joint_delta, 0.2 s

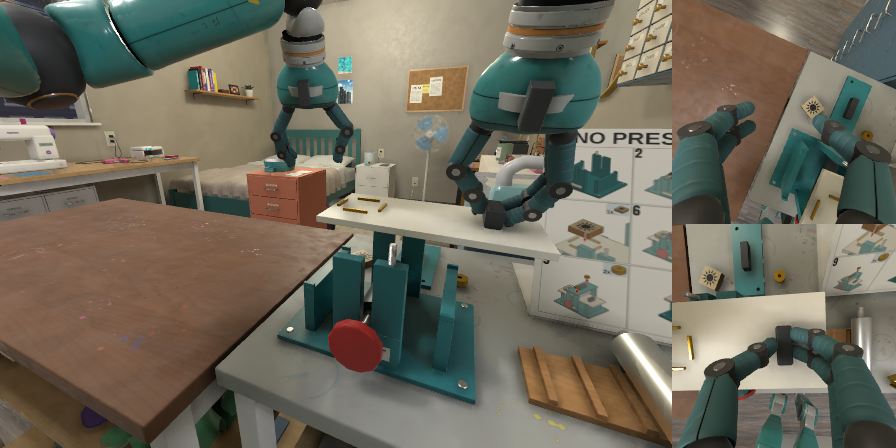R joints 94 10 -57 75 -120 88 -33, 507 162 188, 33 19 -93, 37 -93 -7, 11, tips 0 -14 144, 12 14 146, -12 15 146. L joints 49 76 -18 104 -119 102 -20, 503 461 222, 32 28 -90, 68 -74 1, 64, tips 0 41 145, 12 -40 147, -12 -40 147. Torso joints 473. Base. Head 46 19. Camera 173 67 268, 66 68 -32, 72 -70 0

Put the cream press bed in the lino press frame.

R539447497440508507506489t500533479i500474487m500474487 L500499500500500500500501i500499500m500499500 B500500500 E499500
